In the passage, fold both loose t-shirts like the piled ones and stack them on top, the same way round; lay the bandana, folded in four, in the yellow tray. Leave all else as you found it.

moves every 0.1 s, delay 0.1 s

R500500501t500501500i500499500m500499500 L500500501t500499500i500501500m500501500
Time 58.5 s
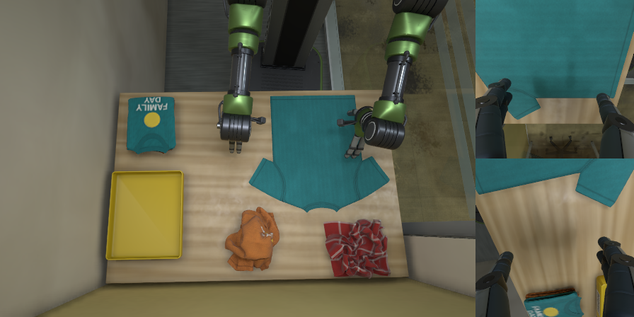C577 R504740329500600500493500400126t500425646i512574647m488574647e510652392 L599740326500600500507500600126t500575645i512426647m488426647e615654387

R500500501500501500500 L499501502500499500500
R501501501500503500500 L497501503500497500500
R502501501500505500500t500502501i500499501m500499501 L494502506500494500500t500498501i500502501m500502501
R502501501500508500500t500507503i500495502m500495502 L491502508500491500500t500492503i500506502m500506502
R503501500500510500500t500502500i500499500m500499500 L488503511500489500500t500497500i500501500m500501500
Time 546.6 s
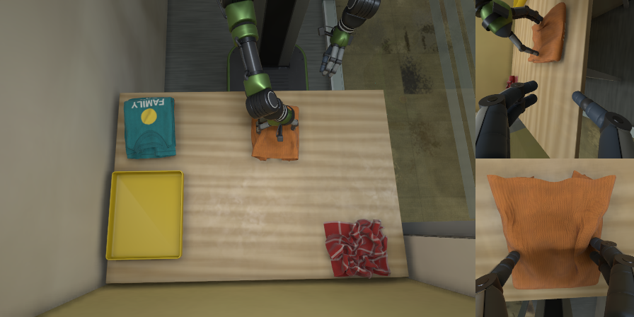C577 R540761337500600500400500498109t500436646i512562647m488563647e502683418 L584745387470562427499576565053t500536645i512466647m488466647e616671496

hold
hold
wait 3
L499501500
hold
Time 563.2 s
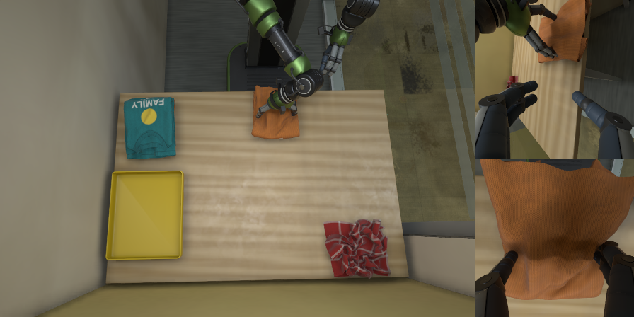C577 R541767355500600500599500515118t500432646i512567647m488567647e511683423 L583745388470561427499576564053t500536645i512466647m488466647e617670497

R500502509500498500500t500497500i500503500m500503500
R500502510500498500500t500495500i500505500m500504500
R499502511500498500500t500497500i500503500
R499502511500498500500t500497499i500503500m500503500
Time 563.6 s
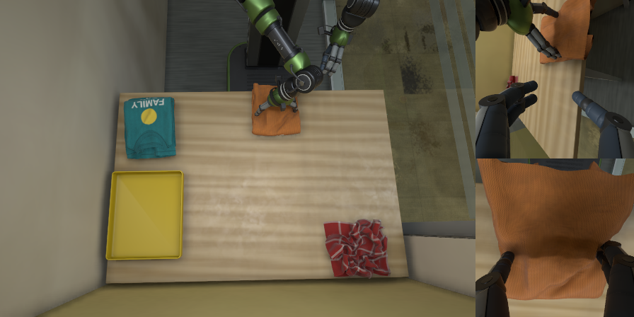C577 R541767358500600500598500518126t500426646i512573646m488573646e509684425 L583745388470561427499576564053t500536645i512466647m488466647e617670497

R500502511t500498499i500502500m500502500
R500502510500499500500
R500502509500499500500t500499500
R500502507
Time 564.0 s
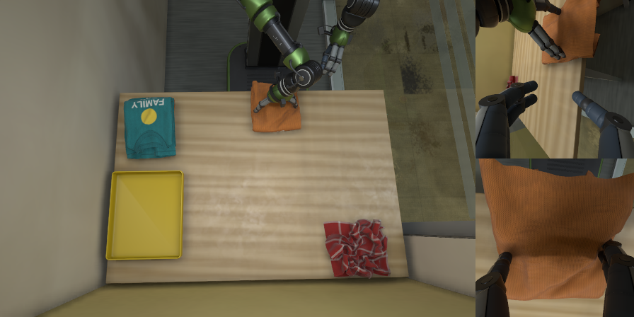C577 R541767361500600500598500520126t500424645i512576646m488575646e508685429 L583745388470561427499576564053t500536645i512466647m488466647e617670497

R500502506t500500501i500499501
Rt500501501m500499501
hold
Rt500502501i500498500
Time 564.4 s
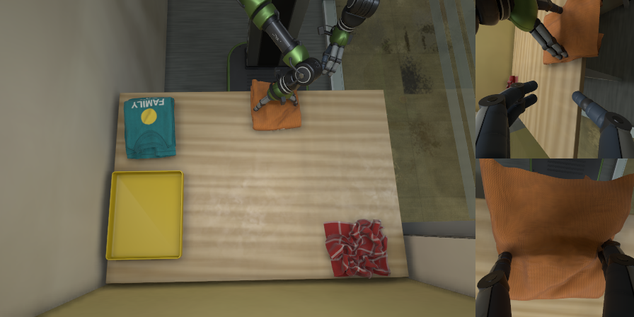C577 R541767363500600500598500520126t500423645i512575647m488575647e507685430 L583745388470561427499576564053t500536645i512466647m488466647e617670497

Rt500502500m500499500
Rm500499500
Rt500502500m500499500
hold
R499502501500500500500i500498500m500499500
